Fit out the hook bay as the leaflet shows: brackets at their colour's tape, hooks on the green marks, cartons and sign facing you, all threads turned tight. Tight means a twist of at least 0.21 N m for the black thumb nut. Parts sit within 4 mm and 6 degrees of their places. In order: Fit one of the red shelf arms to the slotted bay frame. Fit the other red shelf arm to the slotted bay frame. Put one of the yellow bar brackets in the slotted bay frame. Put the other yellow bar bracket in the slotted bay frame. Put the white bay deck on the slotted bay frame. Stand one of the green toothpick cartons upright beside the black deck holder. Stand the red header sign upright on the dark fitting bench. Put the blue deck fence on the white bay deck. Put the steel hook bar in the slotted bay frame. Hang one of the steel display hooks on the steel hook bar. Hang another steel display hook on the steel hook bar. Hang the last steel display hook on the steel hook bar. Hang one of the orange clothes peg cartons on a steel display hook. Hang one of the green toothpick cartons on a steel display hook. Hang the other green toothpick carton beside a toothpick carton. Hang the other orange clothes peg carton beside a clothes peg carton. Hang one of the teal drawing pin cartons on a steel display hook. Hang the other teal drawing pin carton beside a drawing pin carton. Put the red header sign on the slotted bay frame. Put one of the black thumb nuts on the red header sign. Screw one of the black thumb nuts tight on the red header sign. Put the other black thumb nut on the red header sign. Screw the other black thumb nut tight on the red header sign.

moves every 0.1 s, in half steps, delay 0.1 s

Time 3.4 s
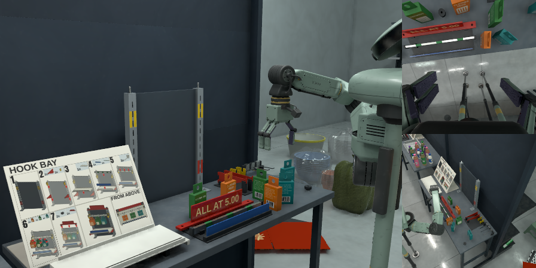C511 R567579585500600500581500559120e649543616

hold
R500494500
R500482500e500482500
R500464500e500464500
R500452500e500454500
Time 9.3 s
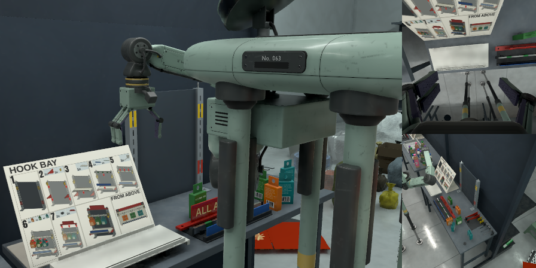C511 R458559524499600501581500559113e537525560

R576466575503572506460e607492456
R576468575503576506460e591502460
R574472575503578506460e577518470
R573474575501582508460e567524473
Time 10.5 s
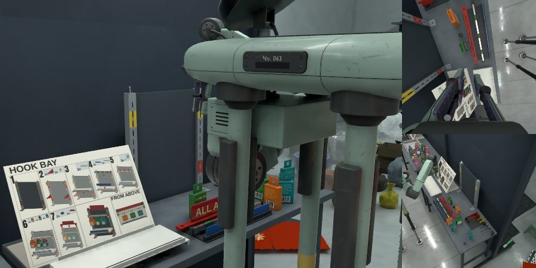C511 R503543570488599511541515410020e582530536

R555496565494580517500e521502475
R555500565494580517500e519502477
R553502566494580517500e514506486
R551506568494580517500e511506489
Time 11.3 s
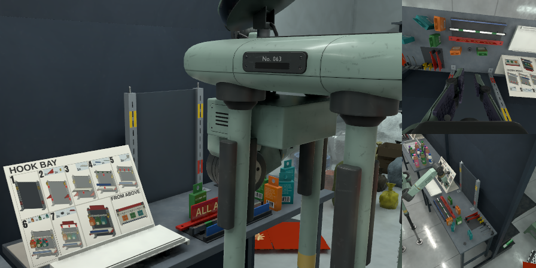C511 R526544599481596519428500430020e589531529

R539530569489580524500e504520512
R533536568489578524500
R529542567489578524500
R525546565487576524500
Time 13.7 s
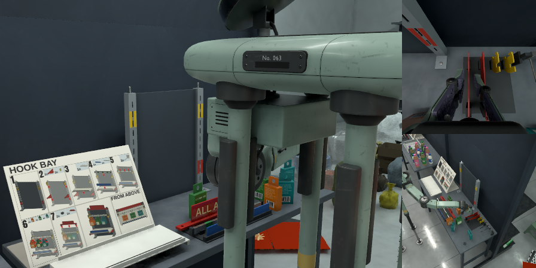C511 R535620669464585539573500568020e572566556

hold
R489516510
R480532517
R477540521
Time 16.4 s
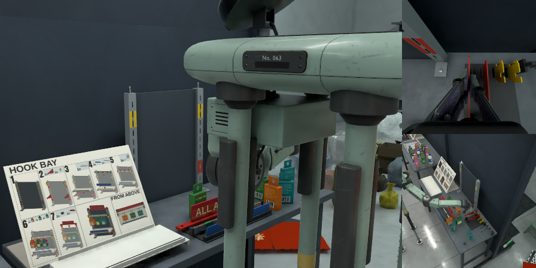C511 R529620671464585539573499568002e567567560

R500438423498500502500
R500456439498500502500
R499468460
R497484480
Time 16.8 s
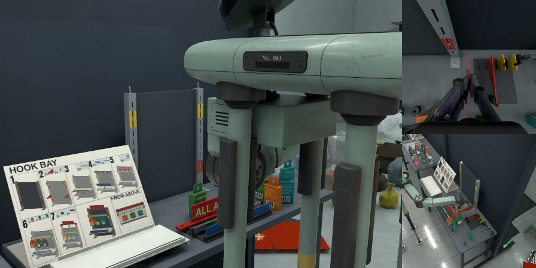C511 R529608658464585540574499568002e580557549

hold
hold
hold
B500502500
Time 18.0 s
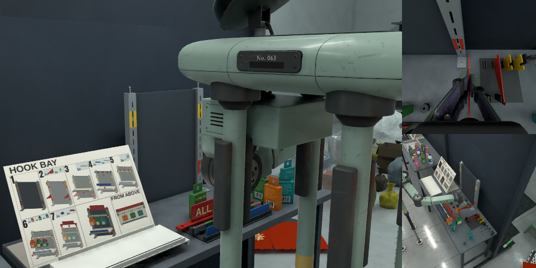C511 R525607654464585539573500568002e579556545

hold
R490486501
R476476503
R464486505
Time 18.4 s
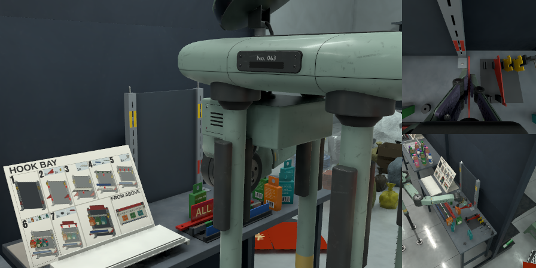C511 R524605654463585539573500568002e578556545

R459510508
R457536508
R461552507500502500500
R471546506
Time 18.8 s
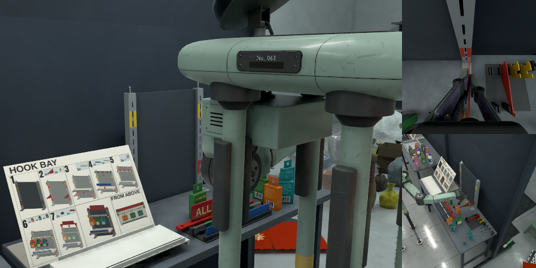C511 R515609655464585539573500568002e574555548

R481530507
R490512503
hold
hold
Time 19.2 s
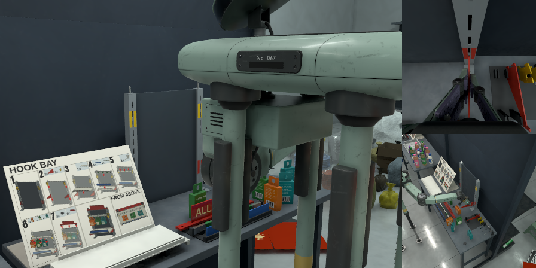C511 R511615657464585539574500568002e572558551

hold
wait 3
R489498510498500500500
R480498517
R482500515
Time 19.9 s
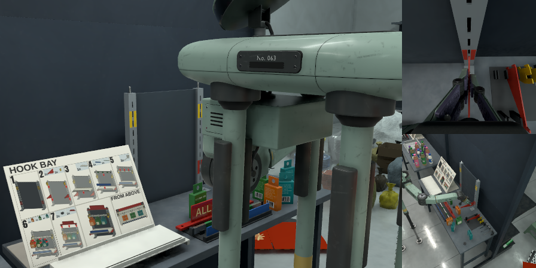C511 R510615658464585538574501568002e571558551

R493500509
R503498508
R504498512
R495500511
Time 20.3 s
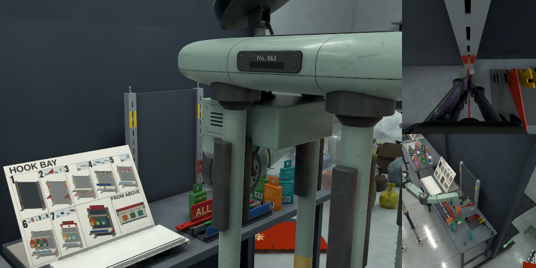C511 R509615660464585538573501568002e568559554

R489502510
R491506505
R496512503
R498518500
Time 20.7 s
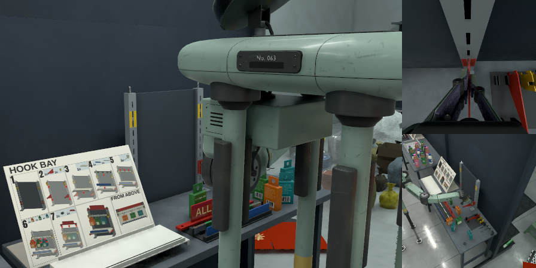C511 R508615661464585538574501568002e566559555

R498518500
hold
hold
R498506502500500500514
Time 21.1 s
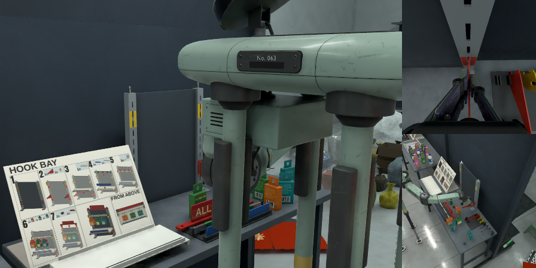C511 R508618661464585539574501568002e566561555

hold
hold
hold
hold
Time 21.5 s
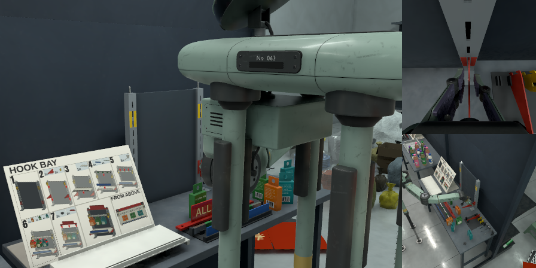C511 R507619661464585539574501568020e566561555

hold
R512474486
R523446475
R527436472502496500500
R525440473503488496500
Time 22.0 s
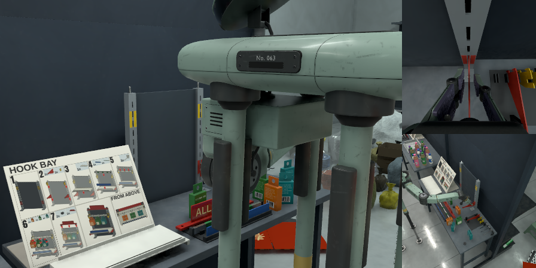C511 R509615660464585539574500568020e569558553

R519450475510468487500
R511456476519450477500
R503462475524438471500
R499464476526432468500
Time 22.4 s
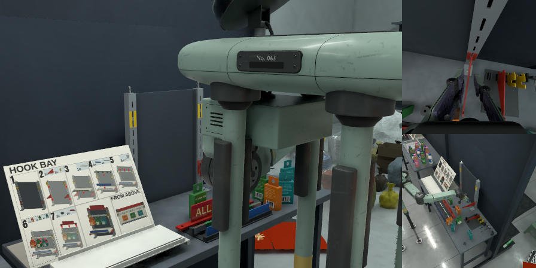C511 R514602653464585538557487582020e574553548

R495468474528430468500
R493472475528430468500
R486476474526428468500
R482480474526428468500
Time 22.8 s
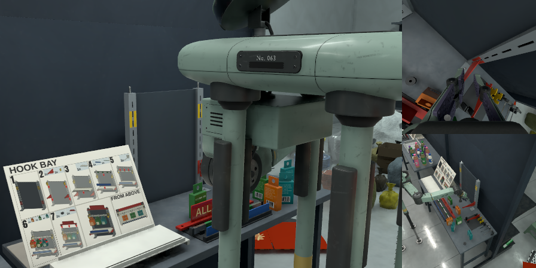C511 R513595648465586538505461592020e577550545

R480484474528428468500
R479488477526432470500
R475490477526430470500
R475494479526430470500
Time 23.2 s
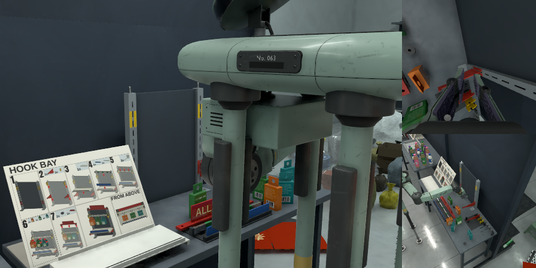C511 R509591642465586537450450570020e578549544

R473498481526428470500
R471500482526430470500
R470504484526430470500
R468508484526428468500
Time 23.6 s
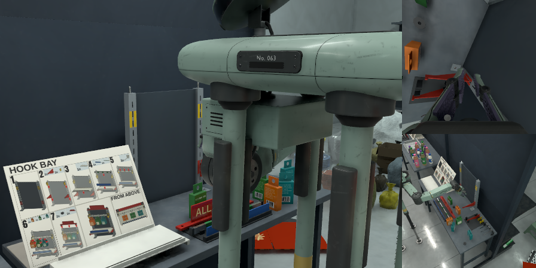C511 R503590638466587536413456523020e578550544

R468510488524430471500
R468512490526428470500
R467514494526428470500
R467518496526428470500
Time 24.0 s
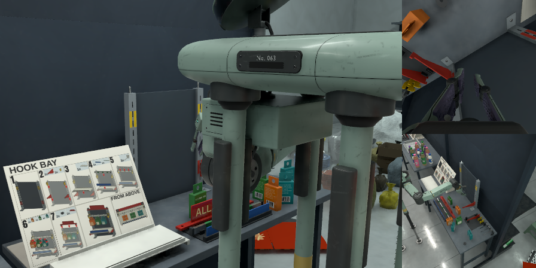C511 R497592635467588535407475474020e576551546

R466522499524428471500
R464524503524428471500
R465526507525428473500
R465528507525432475500
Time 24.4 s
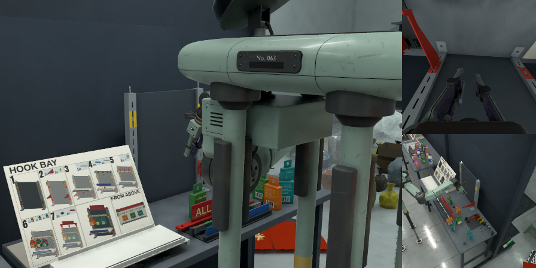C511 R490596635467588534431503427020e572553550

R470522504519448479500
R478514501512466484500
R488508502507482493500
hold
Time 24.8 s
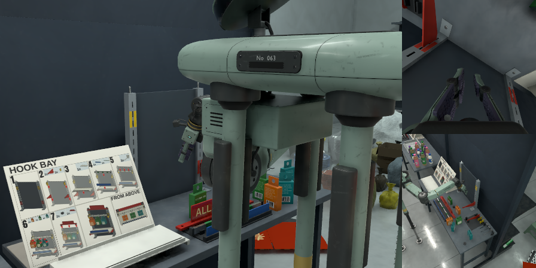C511 R482601636468589533473525407020e567556554

hold
hold
hold
B500498500
B499494500
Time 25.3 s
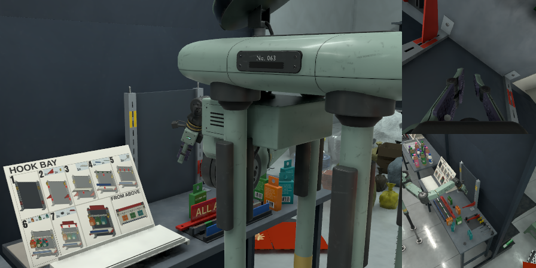C511 R482602636468588534476527407020e567556554

R500500500 B498489500
B498485500
B497482500
B497478500
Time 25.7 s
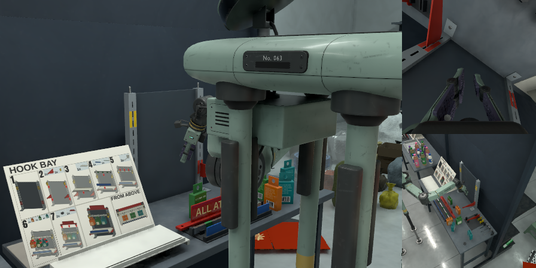C511 R485602638468588534476527407020e571556556

B496473500
B495470500
B495468499
B495465499
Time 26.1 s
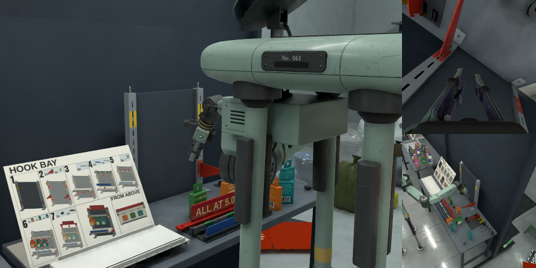C511 R495602645468588534476527407020e580556562

B494462500
B494460500
B494458500
B494458500
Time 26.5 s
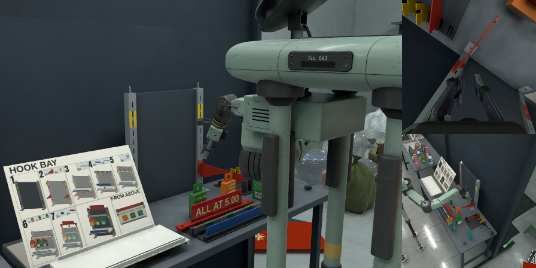C511 R508602654468588534476527407020e593556572

B493456500
B493456499
B493455499
B493455500
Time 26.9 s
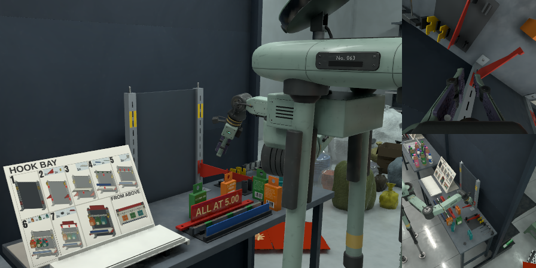C511 R524601665468588534476527407020e609556582

B493456500
B494458500
B494459500
B494462500
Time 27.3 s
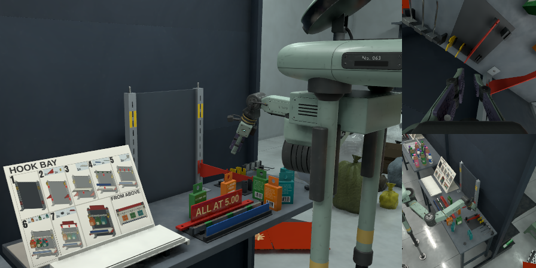C511 R540601676468588534476527407020e625556593

B494464500
B495467500
B496470499
B496473499
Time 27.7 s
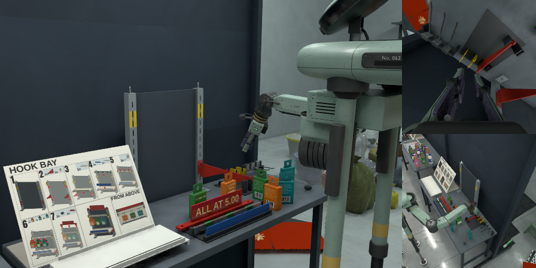C511 R551601684468588534476527407020e638556602

B496476500
B497481500
B498485500
B498489500
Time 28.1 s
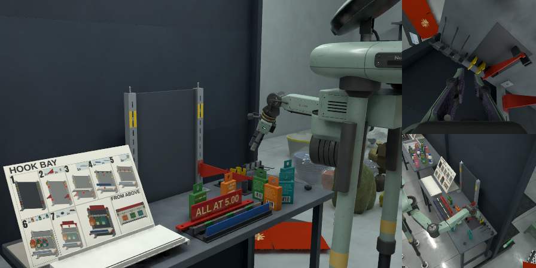C511 R562602691468588534475527407020e647556608

B499493500
hold
hold
hold
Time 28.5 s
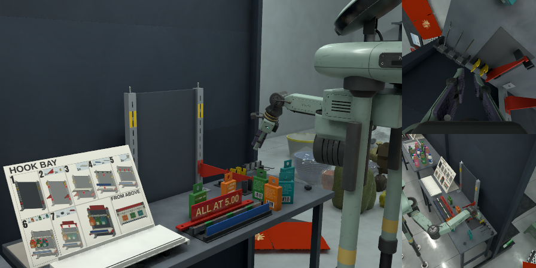C511 R565601693468588534475527407020e650556610

hold
hold
R491480495507480491500
R482460486516456482500
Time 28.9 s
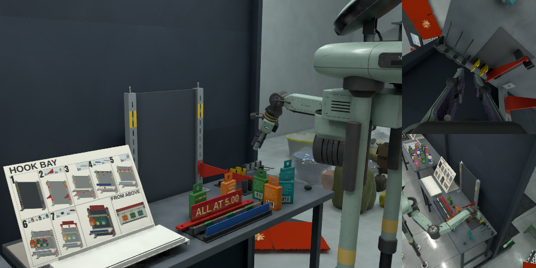C511 R564601693468589534477527407020e649556610

R469454478521438477500
R462464471523430473500
R457480467524426471500
R457492467524426471500
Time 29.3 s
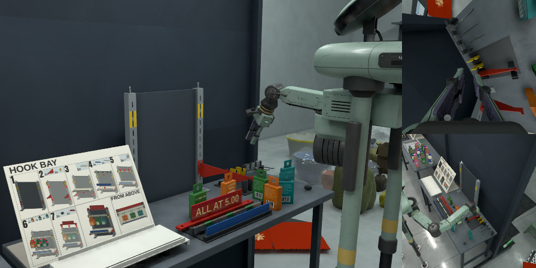C511 R558593688469589533526542413020e647551611

R458504469524424471500
R460516469524424471500
R466526472525426473500
R468530474525426473500
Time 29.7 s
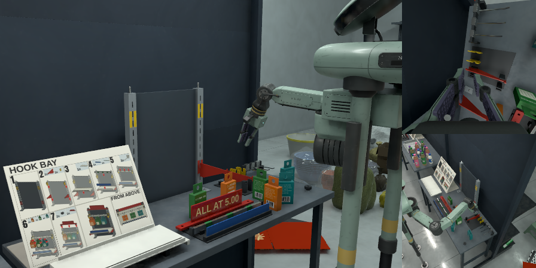C511 R549595681470590533575543451020e643550613

R471536478525424473500
R476540483523426473500
R482548488523424473500
R485554492523424473500
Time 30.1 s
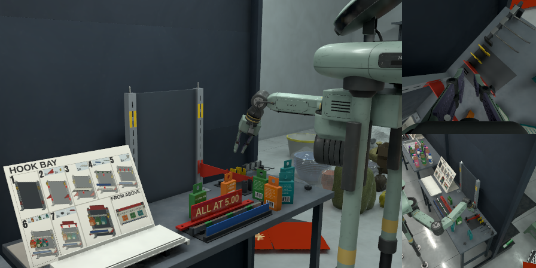C511 R544601677470590532595532500020e641552614

R489560495523426473500
R494562501523430475500
R497554504517444480500
R499540506512462486500
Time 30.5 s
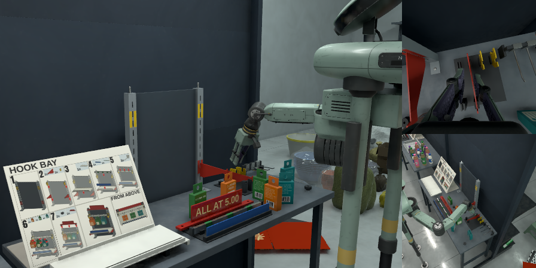C511 R541616676471591531581506559020e640557616

R501518504507480493500
R500506500
hold
hold
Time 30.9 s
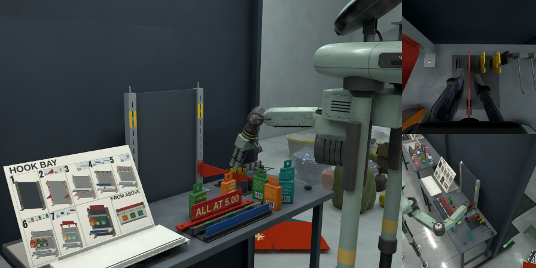C511 R541619677471591531573500569020e639559616

hold
R495518507
R490536513
R486546516
R488544516
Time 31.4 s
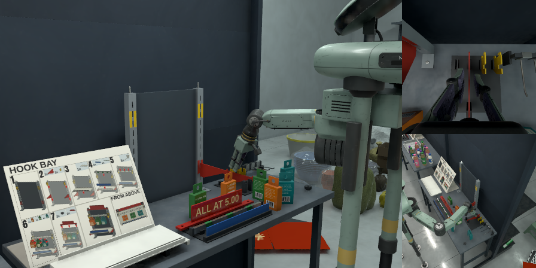C511 R540622678471591531573500569020e637561617

R489536511
R491528509
R495516505
R498506502
